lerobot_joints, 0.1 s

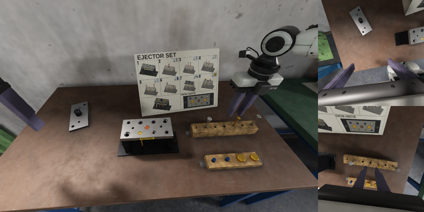R joints 119 50 -124 95 108 -78 34, 486 -299 140, 0 1 -100, 7 -100 -1, 30. L joints 122 78 -96 116 -72 110 -139, 346 373 250, 0 0 -100, 0 -100 0, 128. Torso joints 355. Base. Camera 151 -1 507, 71 0 -71, 0 -100 0
{"right_j1.pos": 119.0, "right_j2.pos": 49.8, "right_j3.pos": -123.6, "right_j4.pos": 95.1, "right_j5.pos": 107.8, "right_j6.pos": -78.1, "right_j7.pos": 34.2, "right_grip.pos": 24, "left_j1.pos": 122.0, "left_j2.pos": 78.5, "left_j3.pos": -95.9, "left_j4.pos": 116.2, "left_j5.pos": -72.3, "left_j6.pos": 109.7, "left_j7.pos": -139.4, "left_grip.pos": 100, "t1.pos": 355.3, "forward.pos": 0.0, "left.pos": 0.0, "turn_left.pos": 0.0}

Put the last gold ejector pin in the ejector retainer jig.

{"right_j1.pos": 117.4, "right_j2.pos": 52.1, "right_j3.pos": -124.0, "right_j4.pos": 92.6, "right_j5.pos": 106.1, "right_j6.pos": -78.0, "right_j7.pos": 30.1, "right_grip.pos": 24, "left_j1.pos": 122.0, "left_j2.pos": 78.4, "left_j3.pos": -95.9, "left_j4.pos": 116.2, "left_j5.pos": -72.3, "left_j6.pos": 109.8, "left_j7.pos": -139.4, "left_grip.pos": 100, "t1.pos": 354.9, "forward.pos": -0.1, "left.pos": 0.0, "turn_left.pos": 0.0}
